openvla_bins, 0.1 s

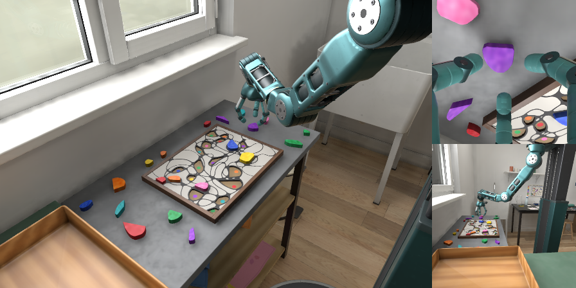R 138 -96 1189, 1 82 57, -34 54 -77, 52, tips 0 -35 152, 29 17 152, -30 17 152. Base. Camera 1447, -1 -81 -58

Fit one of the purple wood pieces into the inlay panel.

128 128 129 128 128 128 89 128 128 128 128 128 128 128 128 128 128 128 128
